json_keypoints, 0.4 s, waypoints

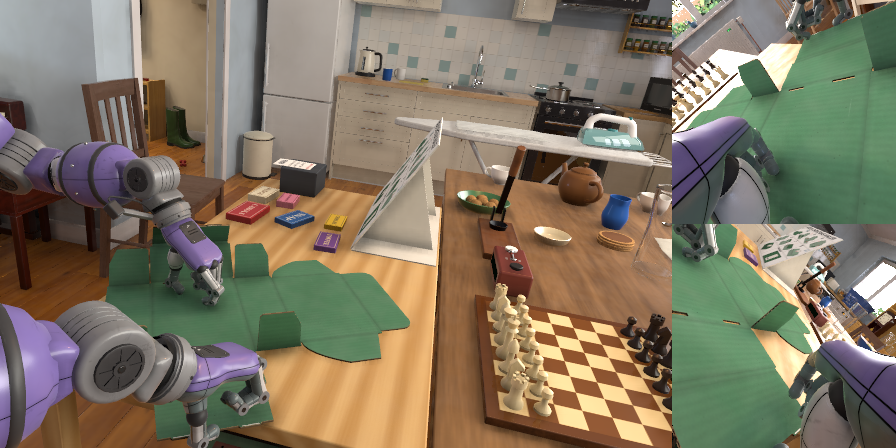R 544 -248 791, 26 0 -96, 80 56 22, 29, tips 14 16 107, 16 77 107, 6 43 75, -10 40 66. L 514 49 779, 1 1 -100, -68 73 0, 28, tips 16 -17 107, 16 -76 107, 6 -44 74, -10 -40 66. Base. Camera 472 -699 1230, 33 87 -36, 94 -32 11
{"right": {"points": [512.7, -247.4, 906.5, 524.8, -261.7, 785.5, 563.9, -234.0, 796.1], "thumb": [13.6, 16.2, 106.9], "index": [16.3, 77.2, 107.5], "middle": [6.2, 43.3, 74.5], "ring": [-9.8, 40.0, 66.1]}, "left": {"points": [513.4, 48.4, 898.9, 497.7, 67.0, 778.9, 530.6, 31.8, 778.8], "thumb": [15.9, -16.8, 106.7], "index": [16.2, -76.2, 107.0], "middle": [6.3, -43.6, 74.4], "ring": [-10.0, -40.5, 66.2]}, "base": [0.0, 0.0, 0.000]}

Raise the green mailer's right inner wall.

{"right": {"points": [519.7, -220.6, 941.5, 525.4, -239.0, 820.5, 565.6, -211.0, 828.3], "thumb": [17.6, 17.0, 107.0], "index": [16.3, 77.1, 107.4], "middle": [5.8, 43.3, 74.3], "ring": [-10.2, 40.0, 65.9]}, "left": {"points": [513.1, 47.7, 889.9, 496.6, 66.2, 769.9, 530.2, 30.2, 769.8], "thumb": [16.8, -16.2, 106.9], "index": [15.7, -78.7, 108.0], "middle": [6.4, -43.7, 73.9], "ring": [-10.0, -40.5, 66.3]}, "base": [0.0, -0.1, -0.001]}
